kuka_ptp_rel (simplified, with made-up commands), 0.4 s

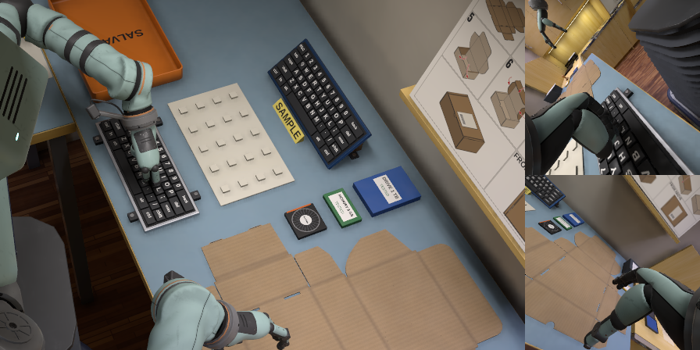R joints 70 96 -38 138 -132 92 -140, 444 -262 202, 0 0 -100, 100 0 0, 81, tips 13 -10 103, 18 89 104, 3 90 105. L joints 28 73 -25 131 107 -70 -11, 374 196 26, 1 -1 -100, -18 98 -1, 0, tips 18 -37 68, 15 -37 103, 5 -37 63. Torso joints 162. Base. Camera 238 -795 1393, 21 56 -80, 96 -26 7

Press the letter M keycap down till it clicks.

R: PTP_REL {A1 -0.61, A2 0.90, A3 0.44, A4 0.40, A5 0.65, A6 -0.96, A7 0.38}
L: PTP_REL {A1 -0.51, A2 4.33, A3 3.26, A4 1.93, A5 4.48, A6 0.48, A7 -0.20}
L: SET_index({index_x -0.1, index_y -1.6, index_z 0.1})
